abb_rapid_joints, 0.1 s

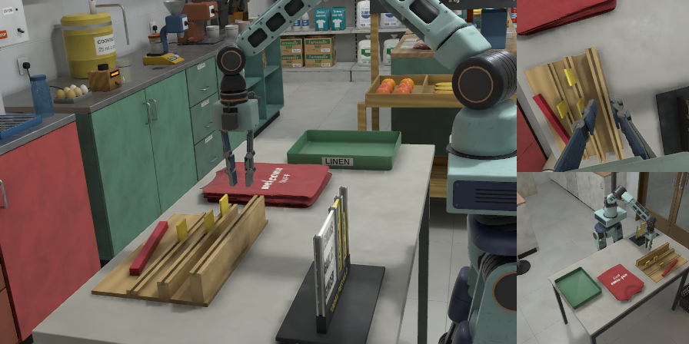R joints 27 46 38 91 -32 55 -67, 571 -2 995, -1 1 -100, -100 2 1, 28. Torso joints 447. Base. Camera 90 1330 1498, 29 -90 -33, -96 -29 -7
MoveAbsJ [26.5,45.6,38.1,91.4,-31.7,54.6,-67.0], vmax, fine, tool0;
g_MoveTo 28.0;
Set_torso [446.5];
Set_base [0.0,0.0,0.0];

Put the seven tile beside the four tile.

MoveAbsJ [27.0,52.1,38.0,81.7,-34.3,57.8,-70.5], vmax, fine, tool0;
Set_torso [447.6];
Set_base [0.0,-0.1,0.0];
